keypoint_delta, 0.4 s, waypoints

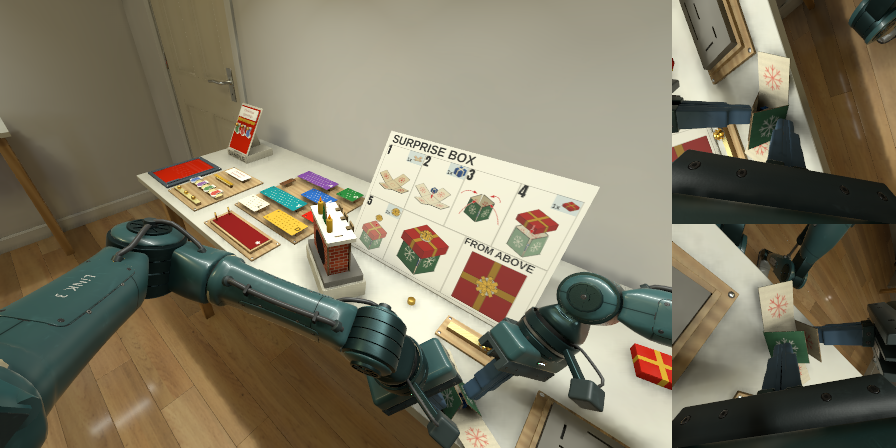R 211 474 246, -52 85 -10, -83 -53 -15, 0. L 152 487 236, 52 85 9, -84 53 -14, 0. Base. Camera 508, 0 57 82, 100 0 0

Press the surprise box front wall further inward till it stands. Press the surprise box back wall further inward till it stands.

R496506499503503502495498500 L501500500
